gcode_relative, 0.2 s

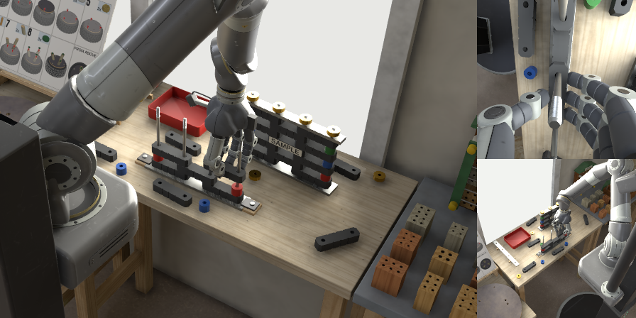R 494 -42 937, -5 0 -100, 100 6 -5, 20, tips 0 -22 175, 30 22 178, 0 22 178, -30 22 178. Base. Camera -554 -716 1975, 66 40 -63, 56 -83 6

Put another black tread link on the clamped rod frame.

G91 G1 X0.5 Y-0.2 Z-17.5 A0.0 B0.0 C0.0 S5.4
